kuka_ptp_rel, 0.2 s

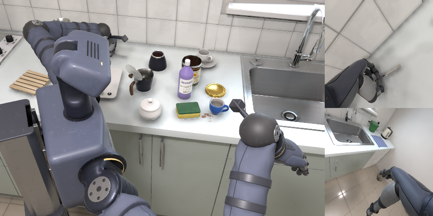R joints 119 71 -74 113 -89 98 -139, 449 -328 309, 0 0 -100, 100 0 0, 96, tips 15 -12 123, 21 106 124, 4 106 125, -13 107 122, -28 104 102. L joints 65 109 -85 94 61 -50 58, 319 734 2, -7 5 -100, -54 -84 0, 0, tips 19 -37 106, 19 -53 108, 6 -45 62, -10 -43 56, -22 -42 51. Torso joints 666. Base. Camera 4 -655 948, 30 67 -68, 93 -37 3

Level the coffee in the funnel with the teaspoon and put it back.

L: PTP_REL {A1 -0.14, A2 -0.16, A3 -0.46, A4 -0.22, A5 -0.20, A6 0.54, A7 0.31}
